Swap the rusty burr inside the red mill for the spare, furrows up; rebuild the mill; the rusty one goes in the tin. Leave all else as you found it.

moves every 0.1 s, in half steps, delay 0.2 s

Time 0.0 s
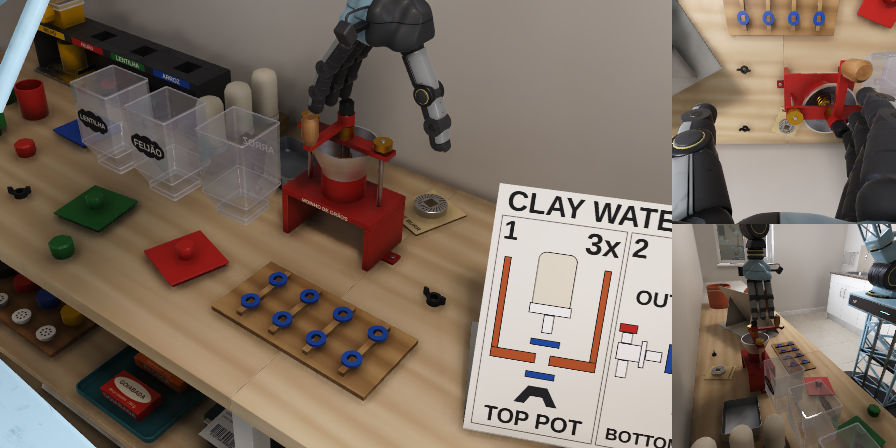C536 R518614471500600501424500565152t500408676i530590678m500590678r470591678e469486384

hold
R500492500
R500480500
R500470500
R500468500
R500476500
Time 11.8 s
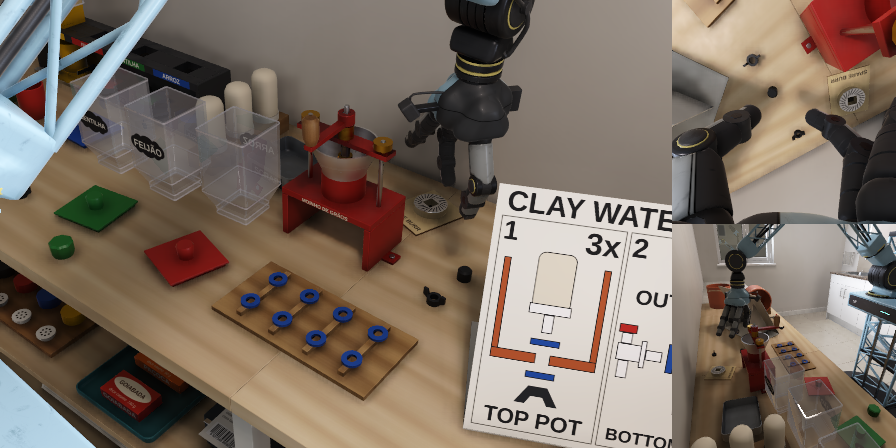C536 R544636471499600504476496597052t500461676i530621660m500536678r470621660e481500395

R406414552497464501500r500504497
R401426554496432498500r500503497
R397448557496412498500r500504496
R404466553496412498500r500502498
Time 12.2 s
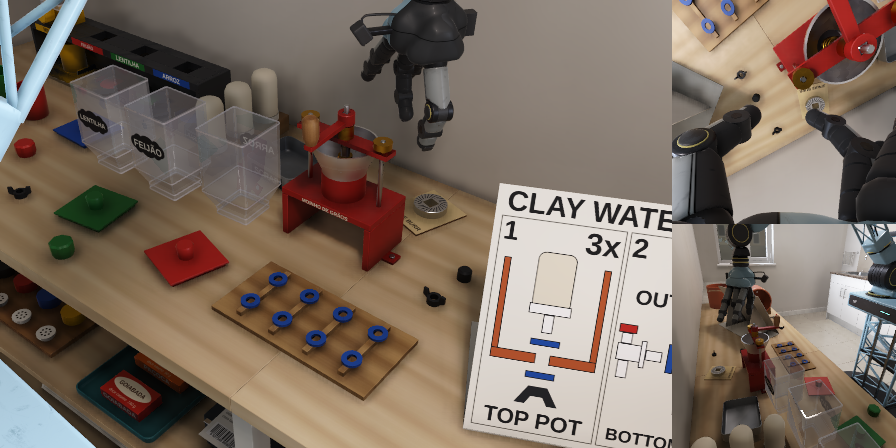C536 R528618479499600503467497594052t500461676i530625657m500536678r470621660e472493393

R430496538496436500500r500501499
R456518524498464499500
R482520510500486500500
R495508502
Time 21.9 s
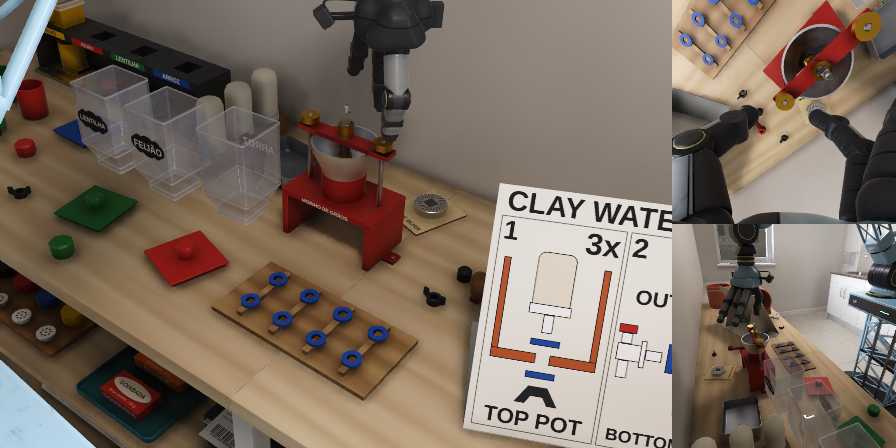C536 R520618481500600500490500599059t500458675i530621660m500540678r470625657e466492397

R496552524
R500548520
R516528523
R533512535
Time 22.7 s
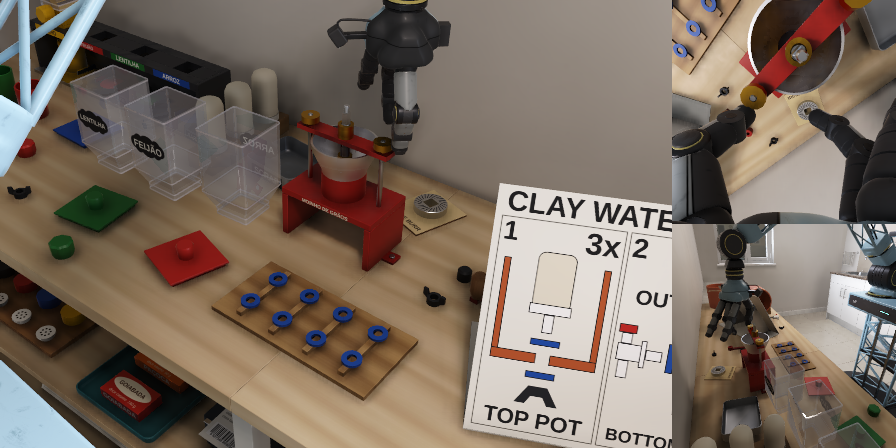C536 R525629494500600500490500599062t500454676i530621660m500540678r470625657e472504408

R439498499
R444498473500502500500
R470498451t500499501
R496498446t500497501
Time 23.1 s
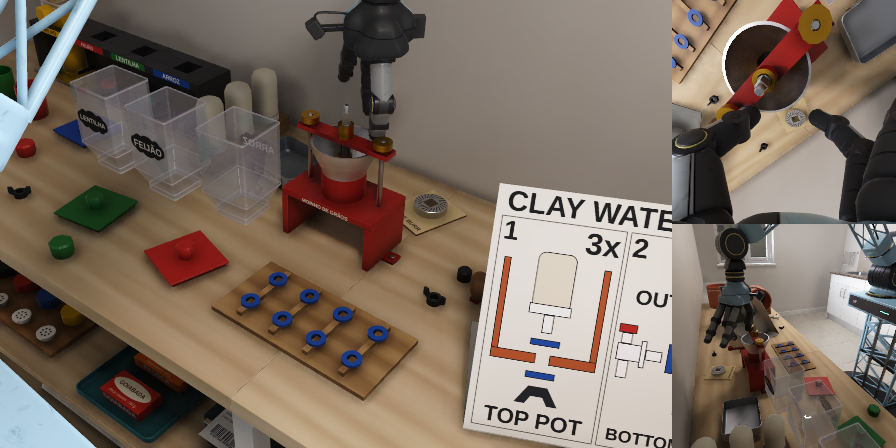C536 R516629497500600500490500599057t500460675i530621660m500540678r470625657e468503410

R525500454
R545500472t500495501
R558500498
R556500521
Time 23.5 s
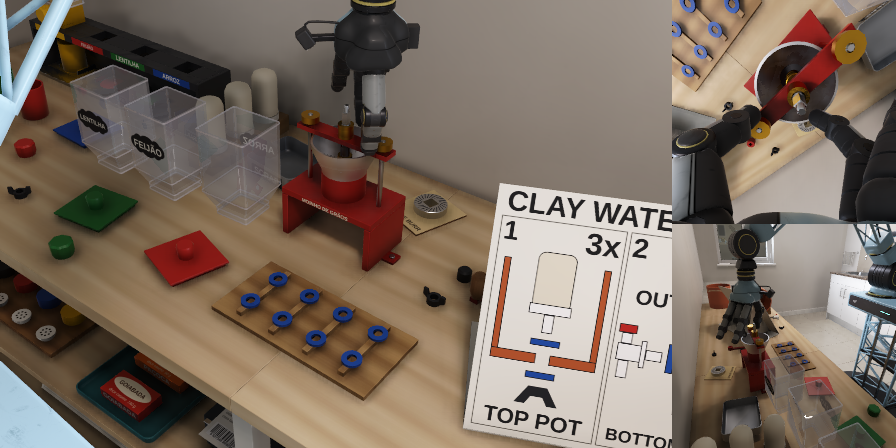C536 R517628487500600500491500600061t500456677i530621660m500540678r470625657e467498404

R537500545t500503499
R512498560t500504499
R478498554t500506499
R449498534t500506499
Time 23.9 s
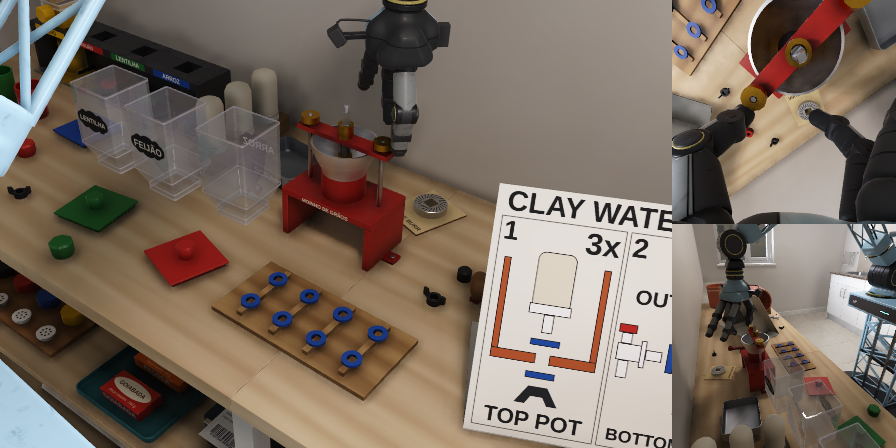C536 R525628494500600499491501600064t500453677i530621660m500540678r470625657e472504408

R436498502t500505499
R442498474
R471500452t500499500
R498498446t500498500
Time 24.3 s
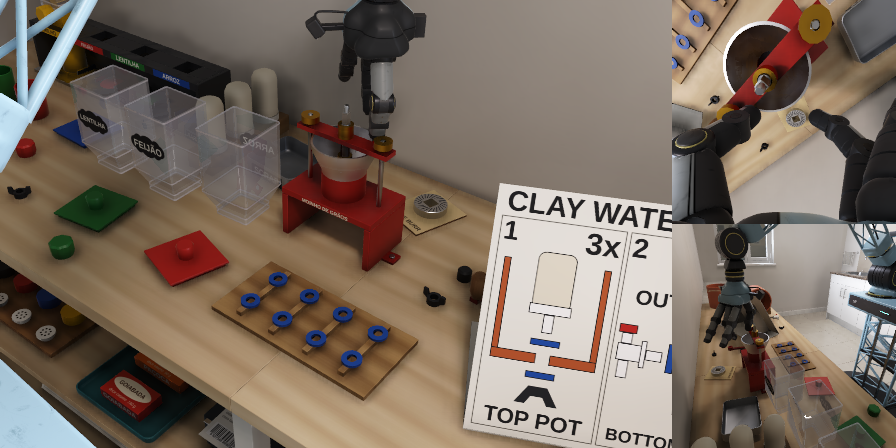C536 R516628497500600500490500600056t500460675i530621660m500540678r470625657e468503410

R525500454t500495501
R545500472t500493501
R558500498t500494501
R558500522t500498501
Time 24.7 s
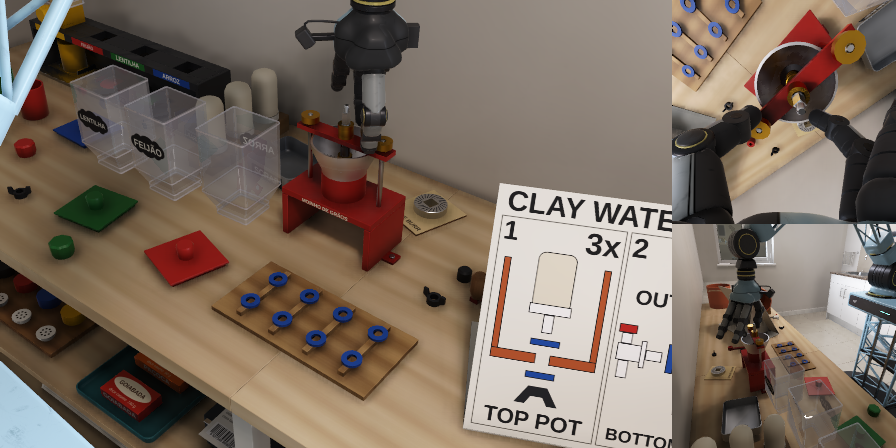C536 R517628487500600500491500600060t500456676i530621660m500540678r470625657e467497403

R538500546t500502500
R512498560t500504500
R476500553t500505500
R449498534t500506500e469496519
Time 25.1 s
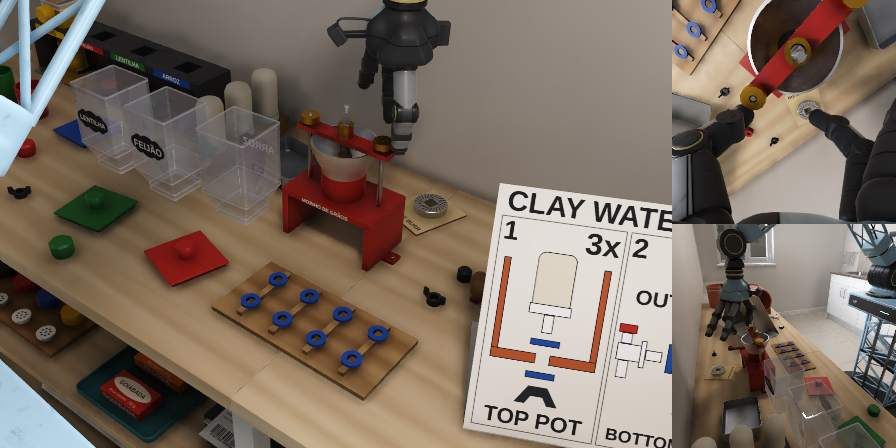C536 R525628494500600499491501600065t500452676i530621660m500540678r470625657e472504408

R436498502t500505500
R437498474t500501500
R470500451t500499500
R501500445t500498500
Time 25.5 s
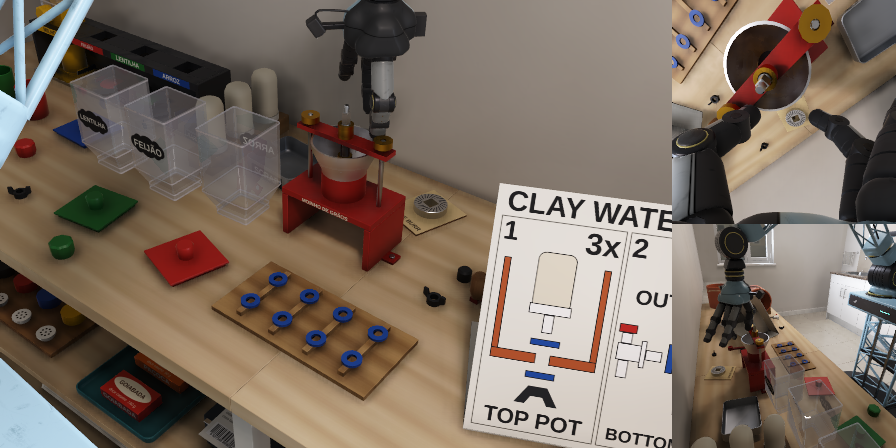C536 R514628496500600500490500599057t500460676i530621660m500540678r470625657e466501409

R526500457t500496500
R544500471t500495500
R540498485t500495500
hold
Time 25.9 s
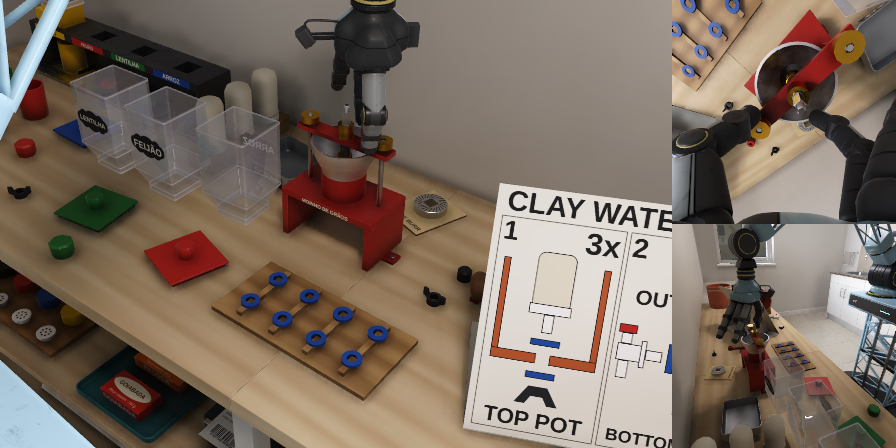C536 R515628488500600500491500600058t500458676i530621660m500540678r470625657e465497404

Rt500501500
R501500503t500502500
R505500504t500503500
R520500514
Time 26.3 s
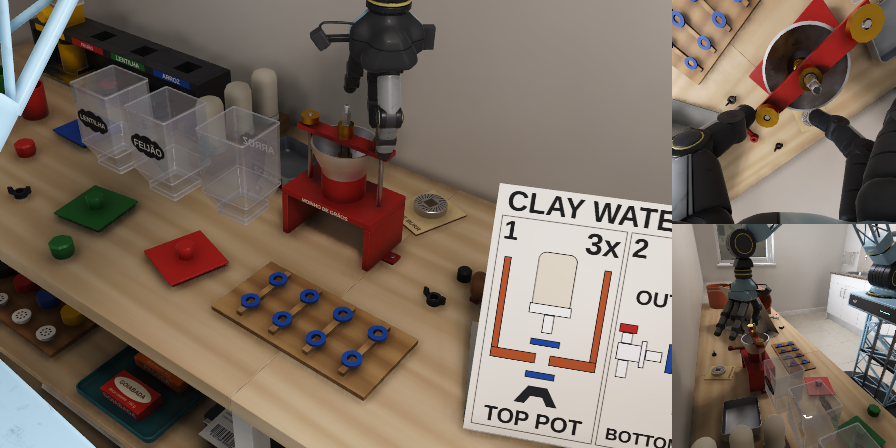C536 R519628486500600500491500600063t500454676i530621660m500540678r470625657e467497403

R537500525t500504500
R534500546t500506499
R513500559t500507499
R474500552t500508499
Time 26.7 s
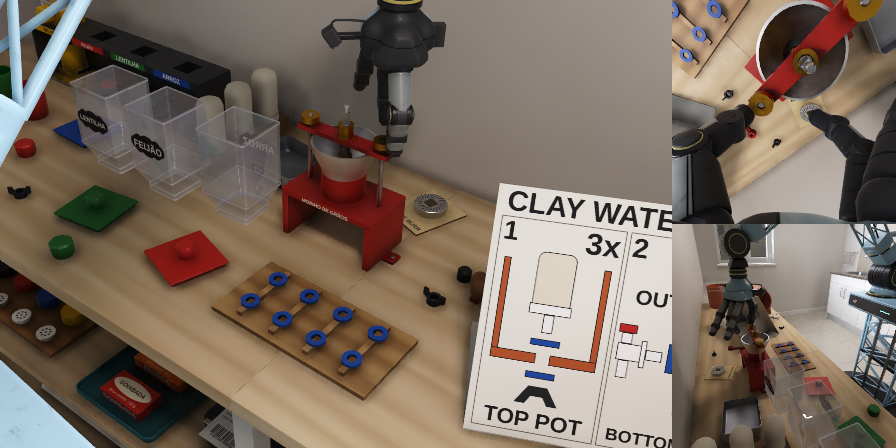C536 R524628489500600500491500600064t500453676i530621660m500540678r470625657e470500405

R448500531
R439500499
R446500473
R472498455t500498500
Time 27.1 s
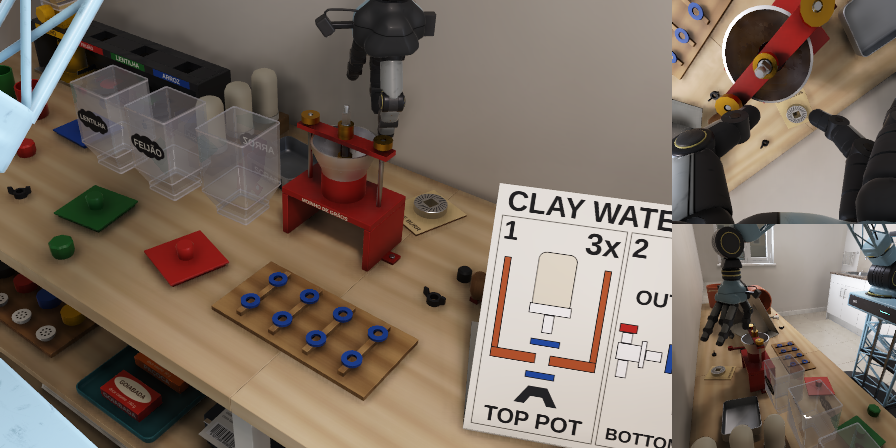C536 R519628498500600500490500600057t500460675i530621660m500540678r470625657e469504410

R496498446t500496501
R524498456t500495501
R548500471t500494501
R559500496t500495501
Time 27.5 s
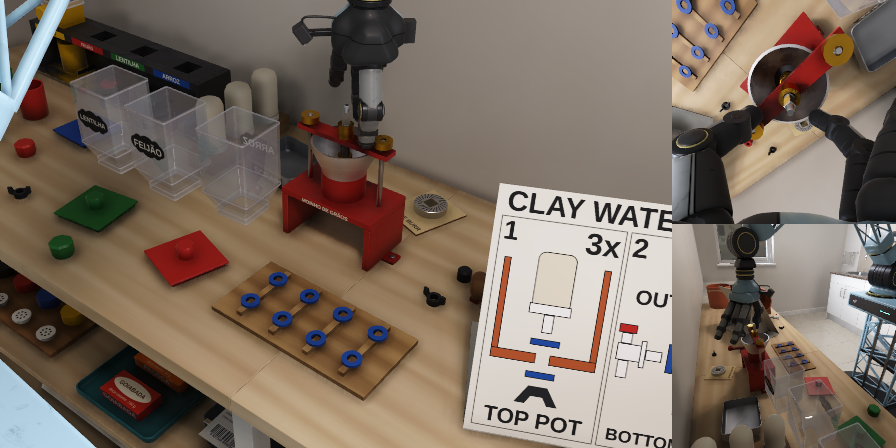C536 R514628488500600500491500600056t500460675i530621660m500540678r470625657e465497404

R556502521t500499500
R536502547
R512500560t500504500
R478500554t500505500
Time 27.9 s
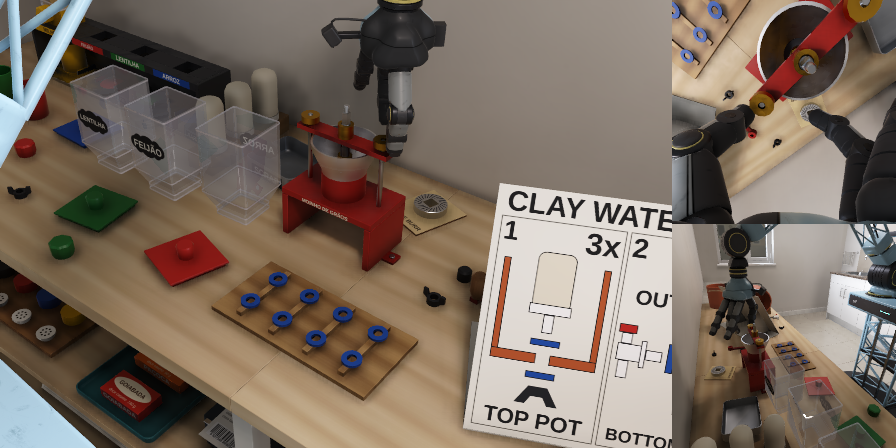C536 R524627489500600499491500600064t500452676i530621660m500540678r470625657e469499405

R449500534t500506499
R436500502t500506499
R439500475
R469498453t500499500
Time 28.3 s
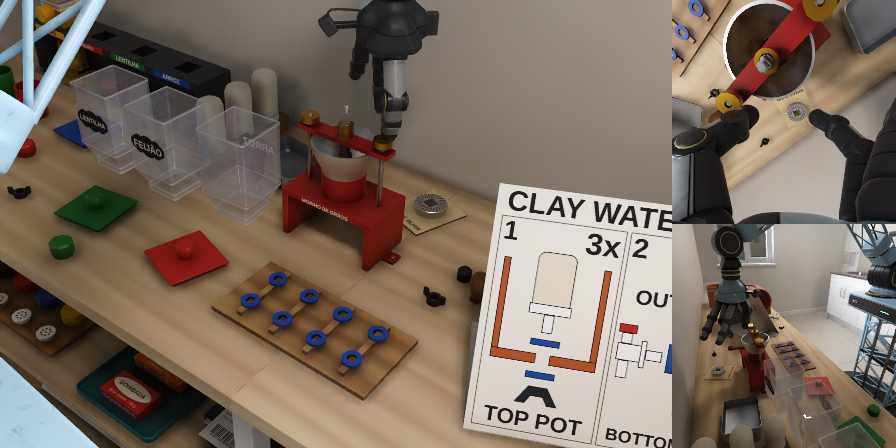C536 R518628498500600500490500599057t500460675i530621660m500540678r470625657e468502410

R498500446t500497501
R524498456t500496501
R546500470t500494501
R559500496t500495501
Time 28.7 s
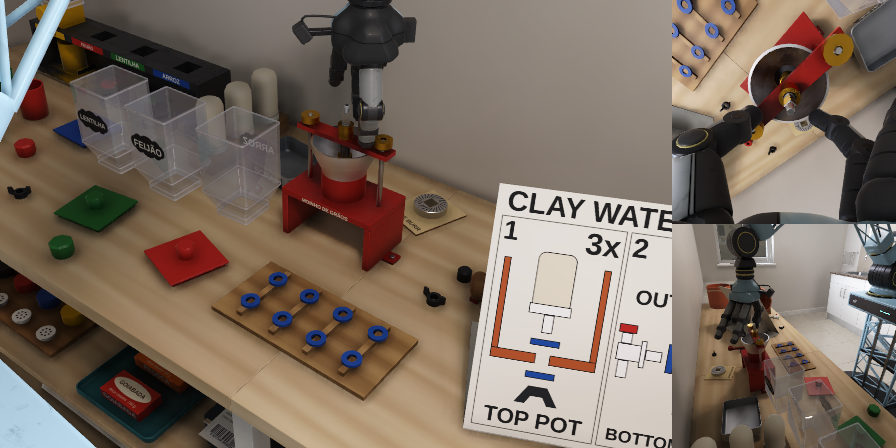C536 R514627489500600500491500600056t500461675i530621660m500540678r470625657e465497404

R558502522t500498500
R538502548t500501500
R512500560t500503500
R476500553t500505500
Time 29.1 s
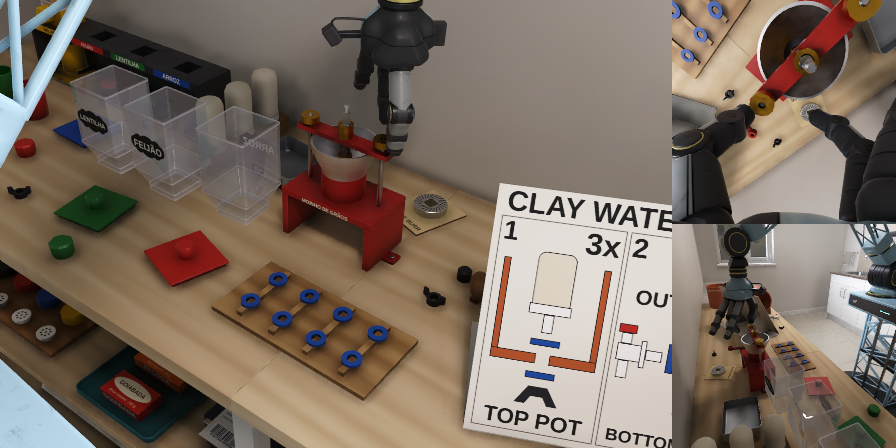C536 R525627491500600500491500600064t500453676i530621660m500540678r470625657e471501406

R449500534
R436500502t500505499
R439500475
R469498453t500498500
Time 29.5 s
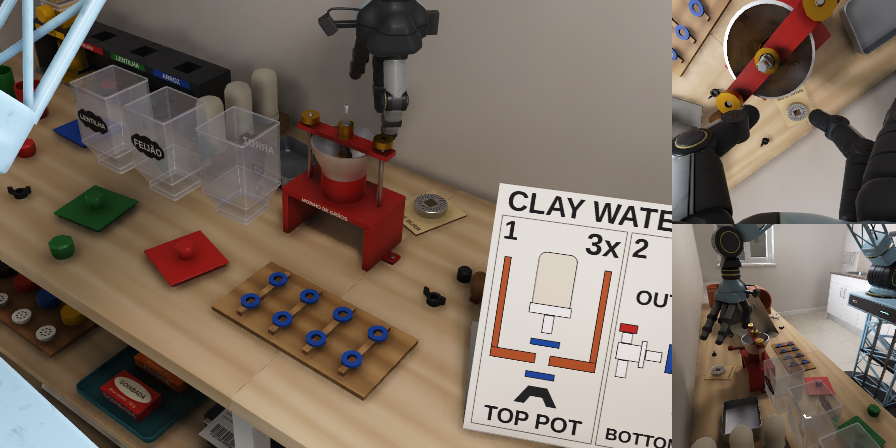C536 R520627498500600500490500599057t500460676i530621660m500540678r470625657e470504410

R496500446
R524500456t500495501
R544500467t500495501
R539500467t500496500
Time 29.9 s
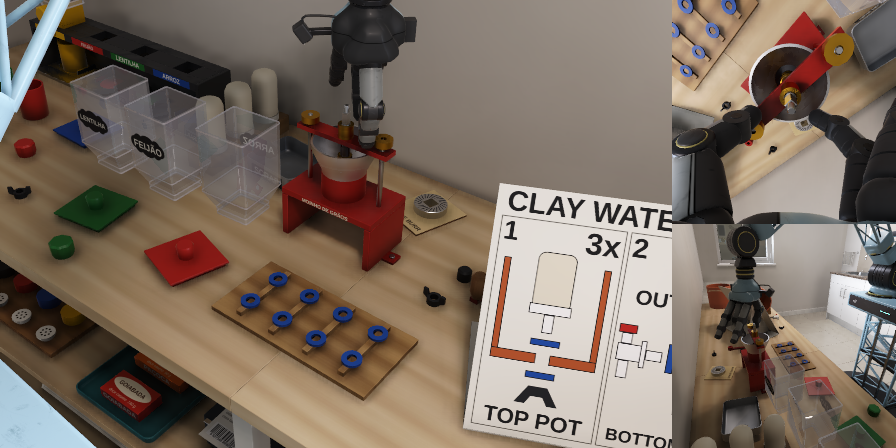C536 R514627489500600500490500600056t500461675i530621660m500540678r470625657e465497405

R519502463t500499500
R504500471t500501500
hold
hold
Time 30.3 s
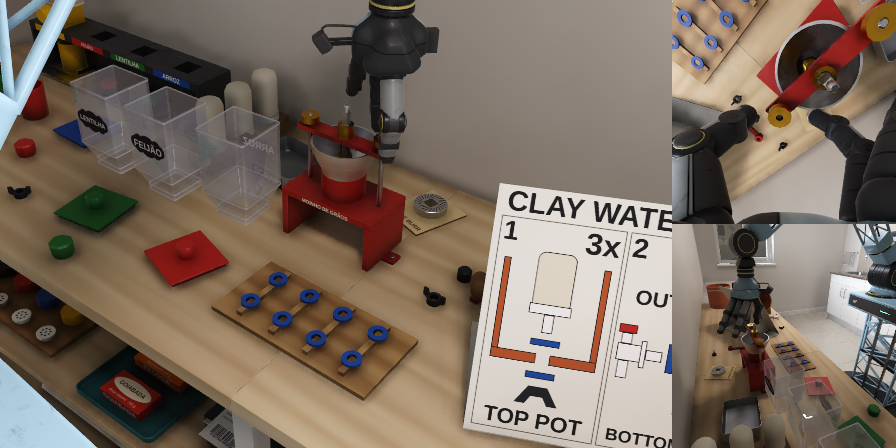C536 R520627481500600500491500600061t500456676i530621660m500540678r470625657e468495400

R500500500
Rt500502500i500503497m500498500
R500500500500498500500t500505500m500495500
R500500500500496500500t500505500
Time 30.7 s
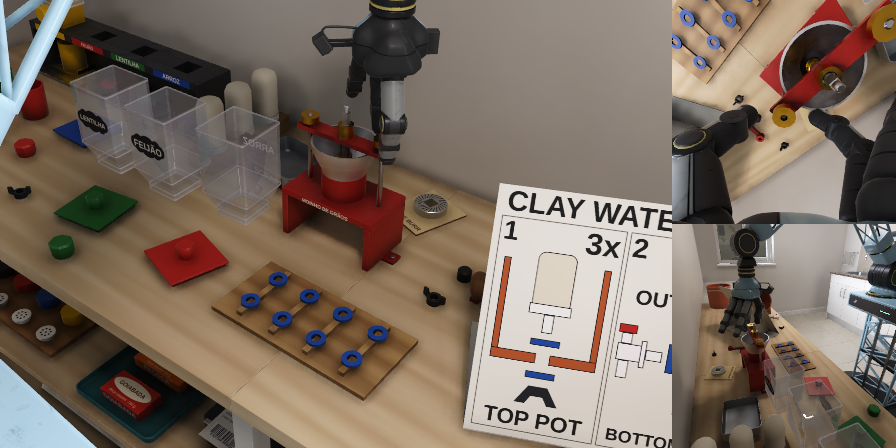C536 R520627481500600500491500600060t500457676i530621660m500540678r470625657e468495400

R500500500500498500500t500505500m500495500
R500500500500502500500t500505500m500495500
R500500500500504500500t500505500m500495500
Rt500506500m500495500
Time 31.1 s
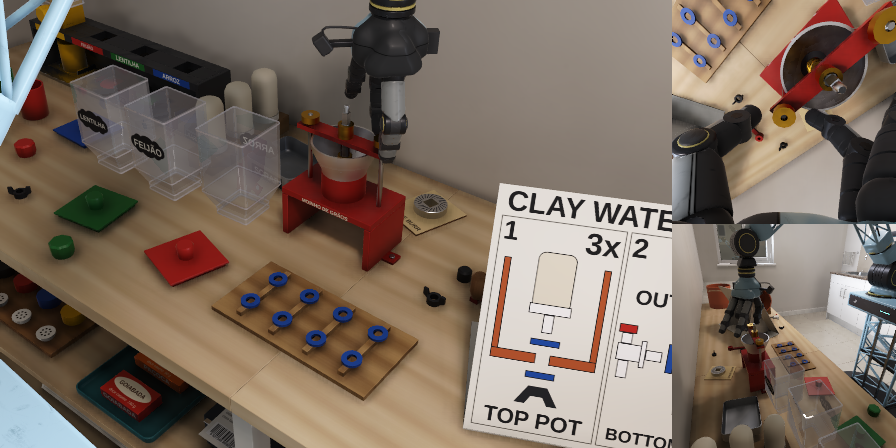C536 R520627481500600500490500599049t500462676i530620661m500534678r470625657e468495400

Rt500506500m500495500
Rt500506500m500495500
Rt500506500m500495500
Rt500506500m500495500
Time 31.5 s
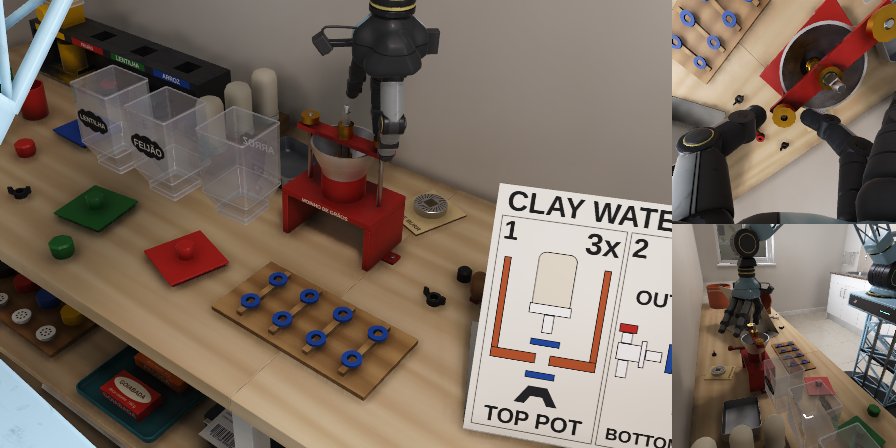C536 R520627481500600500491500600037t500469676i530620661m500528678r470625657e468495400

Rt500506500m500495500
Rt500505500m500495500
Rt500505500m500495500
Rt500501500m500499500
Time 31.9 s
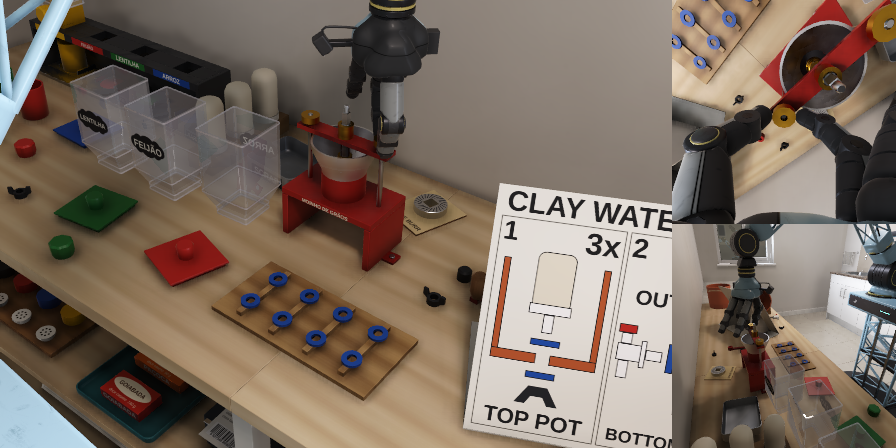C536 R520627481500600500491500600026t500474676i530620661m500524678r470625657e468495400

Rt500505498i500503497m500492497r500498501
Rt500510496i500499501m500484494r500495505
Rt500514495i500495504m500479492r500493506
Ri500493505m500480492r500492506
Ri500492506m500480492r500492506
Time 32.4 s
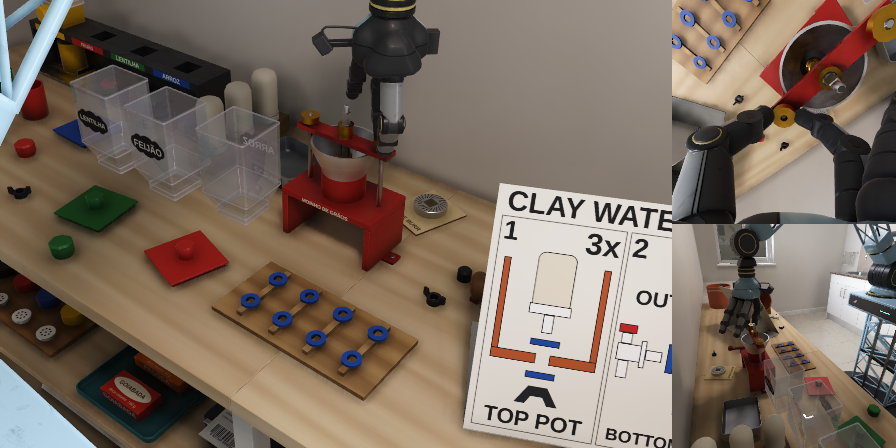C536 R520627481500600500491500600021t500477676i530618663m500521678r470621660e468495400

Rt500513495i500492505r500492506
R500498500i500492505r500492505
R500494500r500492505
R500492500i500493504r500492505
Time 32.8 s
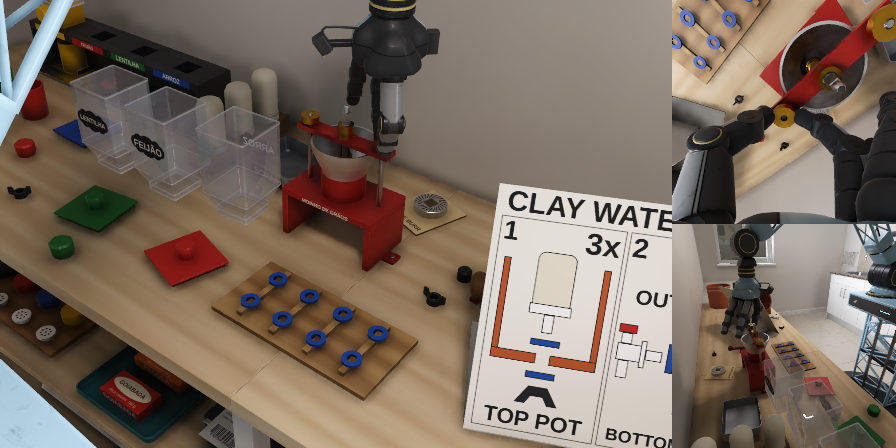C536 R520627481500600500491500600021t500477676i530609669m500521678r470612667e468495400

R500492500i500493504r500492505
Rr500492505
hold
Ri500497501
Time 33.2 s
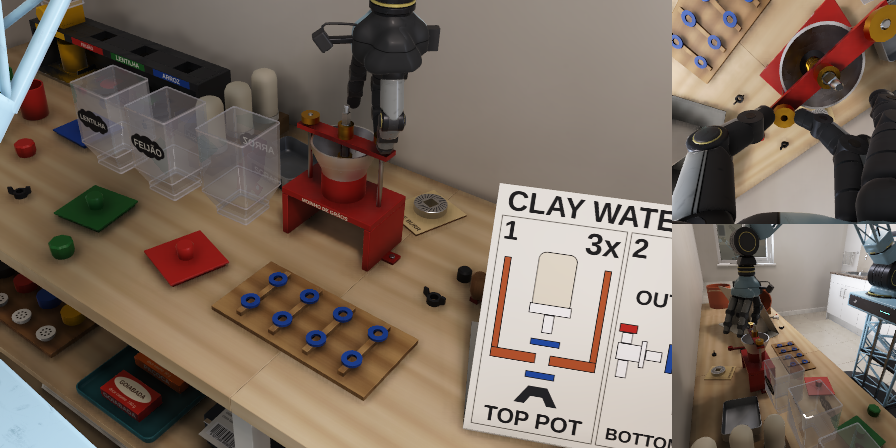C536 R520626481500600500491500600021t500477675i530601674m500521678r470601674e467495400

hold
R500498500
R500486500i500497501
R500472500
R501454498
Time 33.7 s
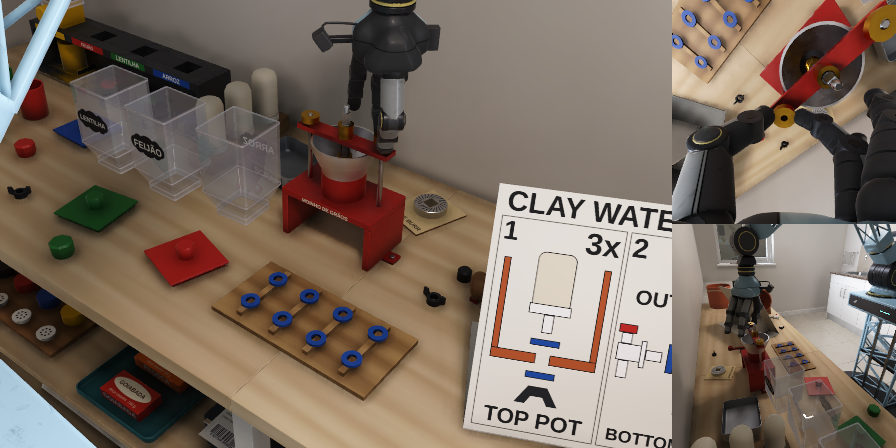C536 R520625482500600500491500600021t500477675i530597675m500521678r470598675e467494399

R502448501
R509460504
R522484510
R545518518500506500500
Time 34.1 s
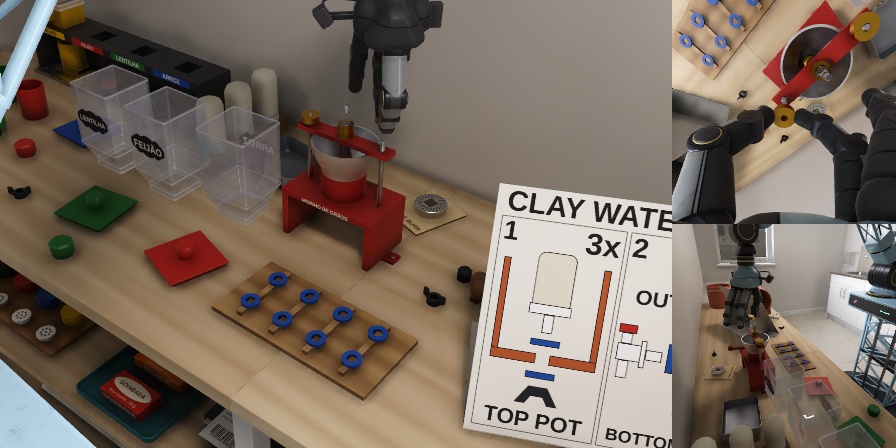C536 R520617482500600500491500600021t500477675i530595676m500521678r470598675e466492397

R564546523500520500500
R571574513500548500500
R564588494500576500500
R548598471501592498500e511544543
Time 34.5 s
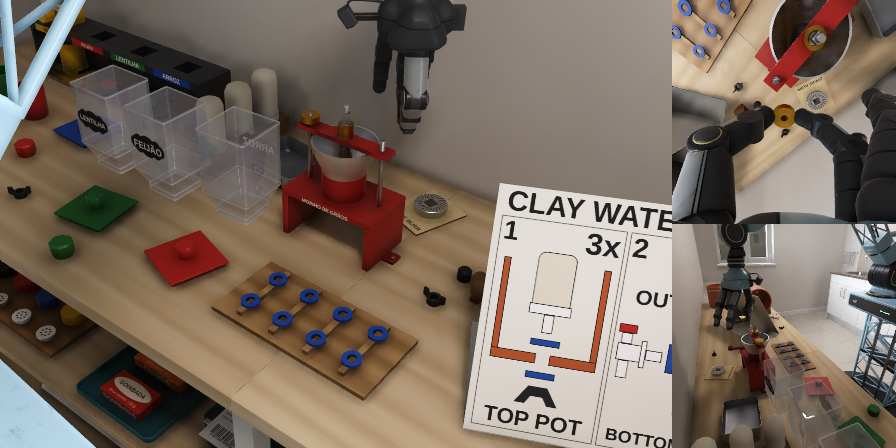C536 R532624485499600500506501600021t500477675i530595676m500521678r470598675e472500403

R537602457501598498500e502536538
R524608452501598498500
R516610450501590498500
R510614458501558498500
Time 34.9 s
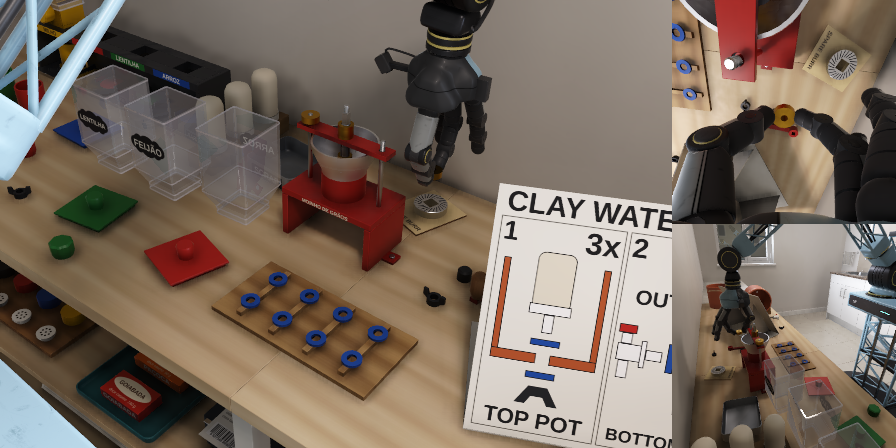C536 R540642480499600500561501579021t500477675i530595676m500521678r470598675e474507410

R506612468499526497500
R504596477
R500574489500502500500
R499550497
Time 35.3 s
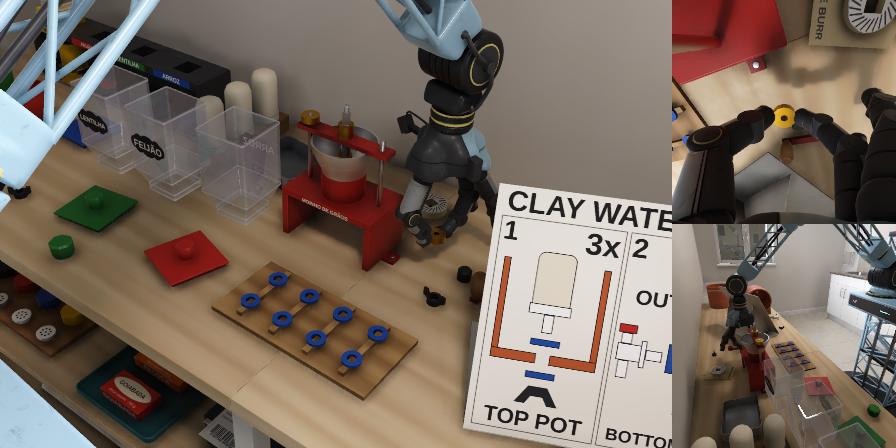C536 R542668471500600499585501553021t500477675i530595676m500521678r470598675e479518418

R500534500
R500516500
hold
hold
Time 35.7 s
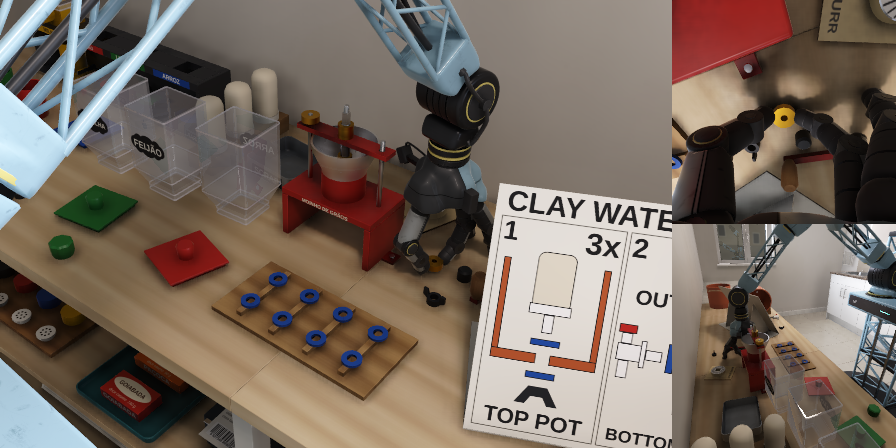C536 R542676471499600500585501552021t500477675i530595676m500521678r470598675e481523420

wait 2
R500502500
R500506500
R500508500
R500500500
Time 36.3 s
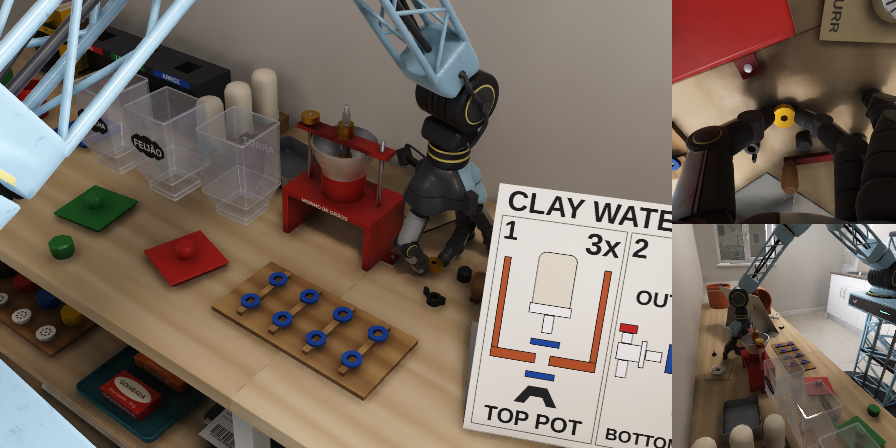C536 R542676471500600500585500552021t500477675i530595676m500521678r470598675e481523420

hold
R500500500
hold
hold
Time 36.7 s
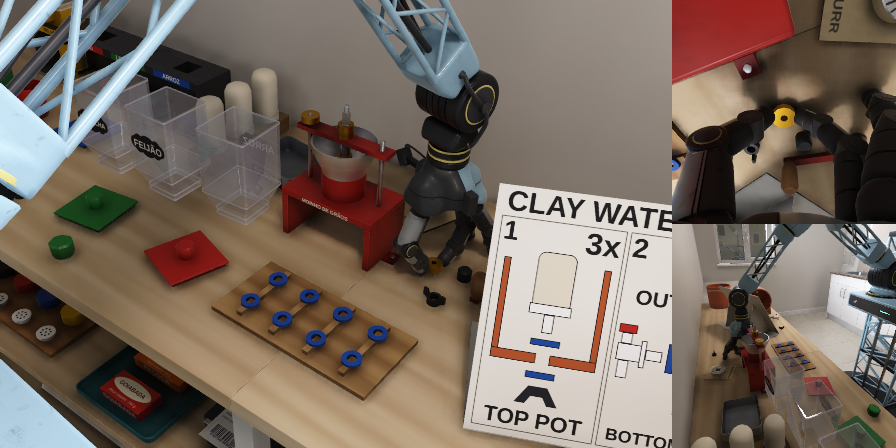C536 R542676471500600500585500552021t500477675i530595676m500521677r470598675e481523420

hold
R500498500t500507498m500488496
Rt500501500m500499500
Rt500499500m500501500
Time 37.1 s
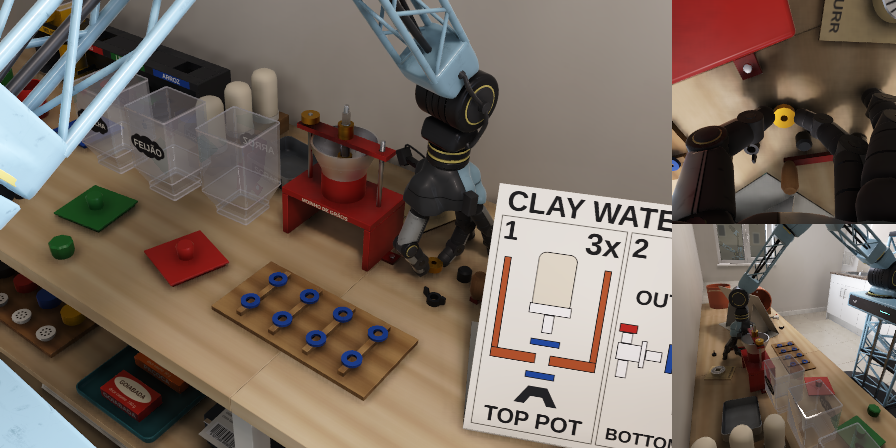C536 R542676471500600500585500552021t500477675i530595676m500521678r470598675e481523420

R500498500
Rt500499500
Rt500499500m500500499
R500498500t500495500m500504500
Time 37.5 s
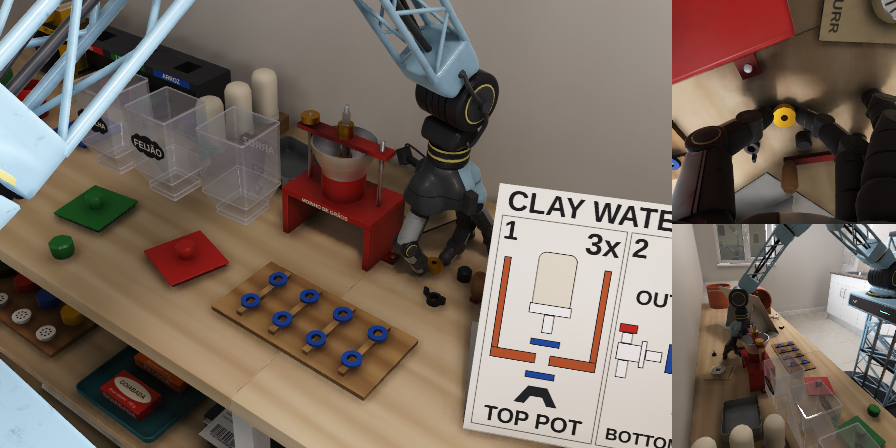C536 R542676471500600500585500552025t500475676i530595676m500524678r470598675e481523419

R500492500t500490500i500514492m500509500r500513492
R500472500t500488500i500517491m500512500r500519488
R500446500t500487500i500517490m500512500r500519487
R498408505t500490500i500515490m500510500r500514490
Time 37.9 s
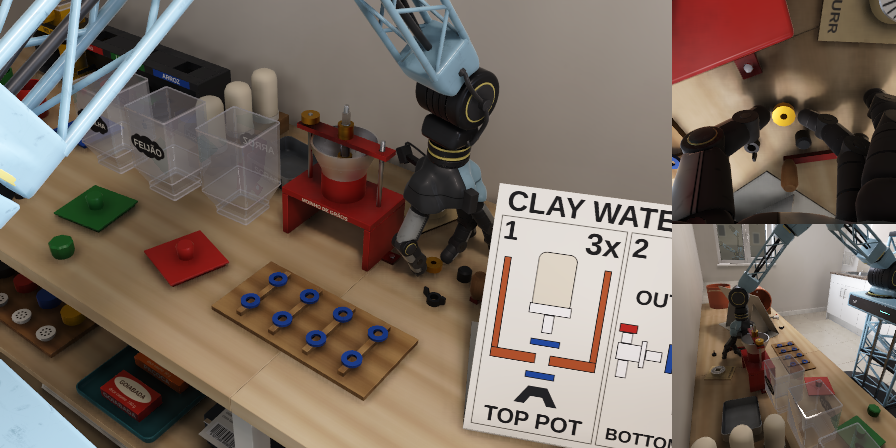C536 R542674471500600500585500552036t500470676i530601673m500529678r470604672e481523419

R495380511t500493500i500513490r500509492
R489366519i500511492r500506494
R484366526r500504496
R479368537
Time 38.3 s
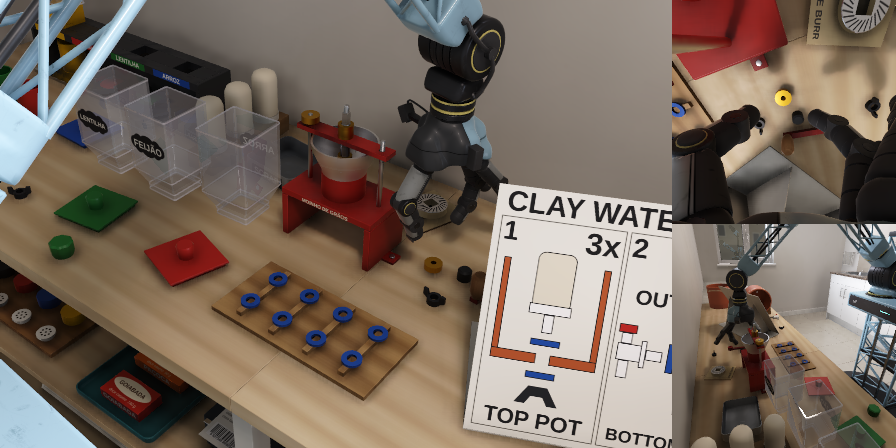C536 R541655473500600500585500553058t500459676i530620661m500540678r470621660e476513415

R472370547i500501499
R464376554
R458382560
R445390563500502500500
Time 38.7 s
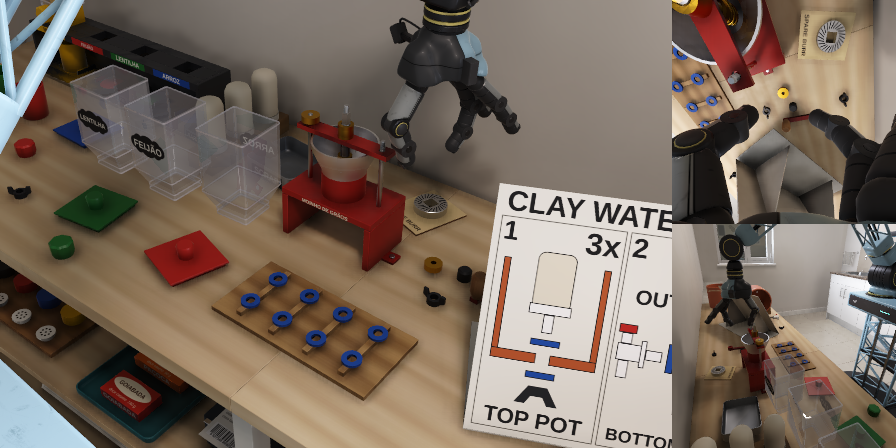C536 R535624482500600500585500552059t500458676i530624657m500540678r470625657e464500409

R434396564
R416408559
R403420550
R389444536
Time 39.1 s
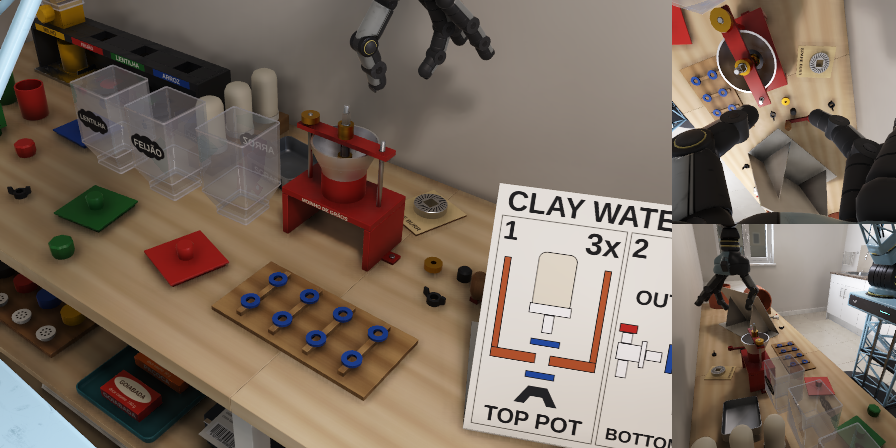C536 R524605493500600500586500552059t500458676i530625657m500540678r470625657e457496408

R384470522
R398508511
R422542507
R459580503
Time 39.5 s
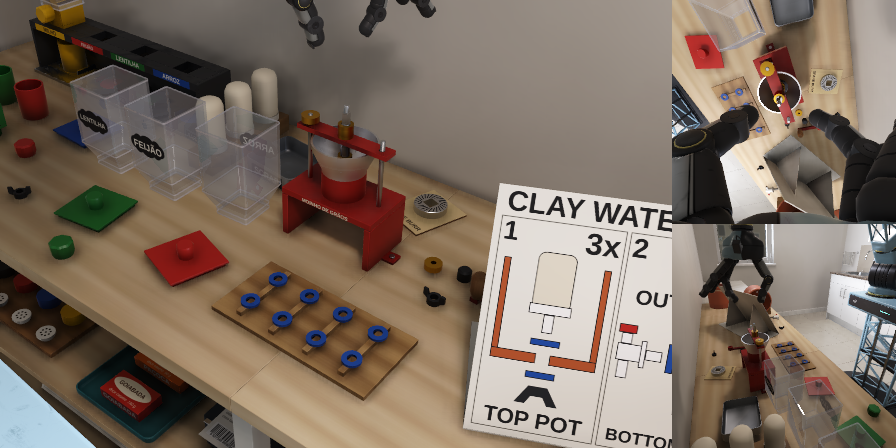C536 R499596500500600500586499552059t500458676i530625657m500540678r470625657e444489405

R484602502
R496594498
R499568497
R501534498
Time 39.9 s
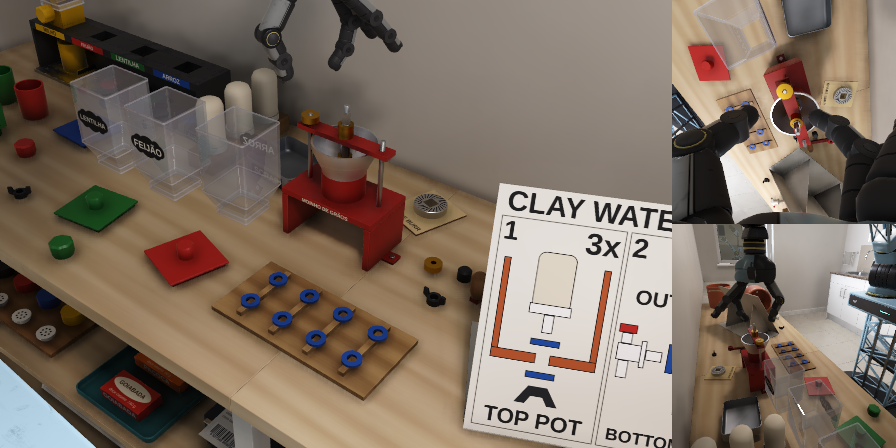C536 R494614500500600500586500552059t500458676i530625657m500540678r470625657e443493410

hold
hold
hold
hold
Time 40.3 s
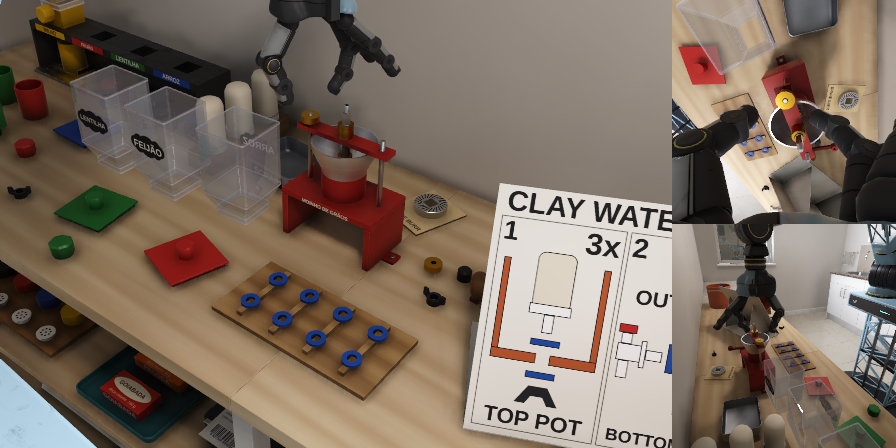C536 R494618500500600500586500552059t500458676i530625657m500540678r470625657e444494411

hold
R509518509e501516518
R519538517
R518552519
R517546512500502500500
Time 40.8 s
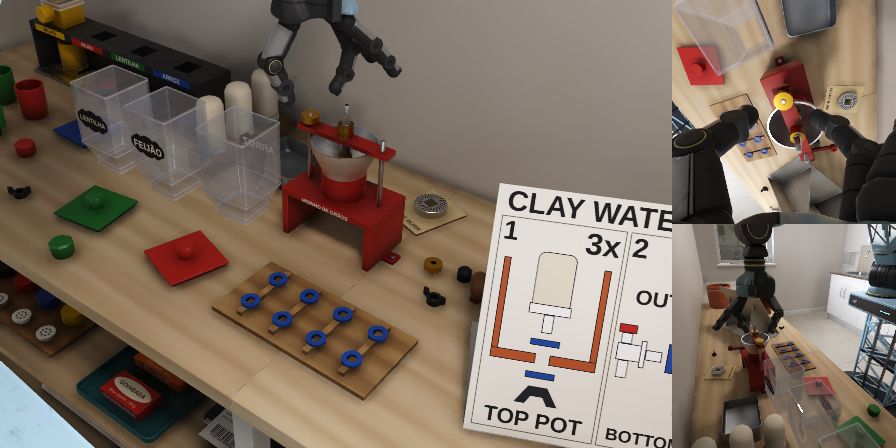C536 R495620501500600500586500552059t500458676i530625657m500540678r470625657e444495412

R528526495
R546510486
R561502492
R563502511t500505499
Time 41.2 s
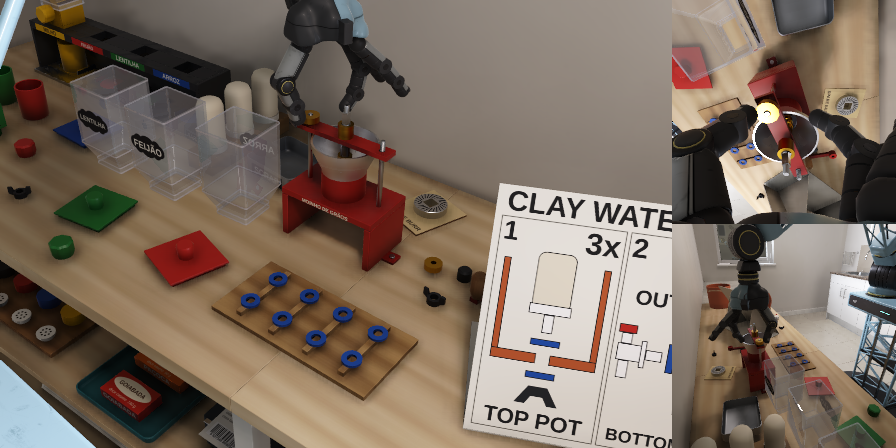C536 R501628502499600500586501551064t500453676i530625657m500540678r470625657e448501417

R540502542t500507499
R508500561t500507499
R470500557t500505500
R450500539t500502500
